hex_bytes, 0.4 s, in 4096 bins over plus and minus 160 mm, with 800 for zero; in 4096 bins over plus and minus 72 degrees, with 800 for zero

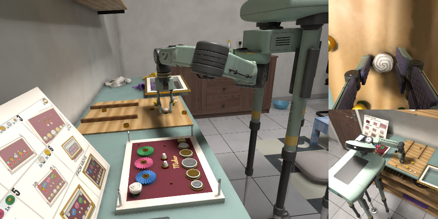R -13 348 954, 0 100 0, -100 0 -8, 38. Base. Camera 383, -2 35 94, 100 5 0

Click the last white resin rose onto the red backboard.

8007FF80D8028007F9FF1800800800
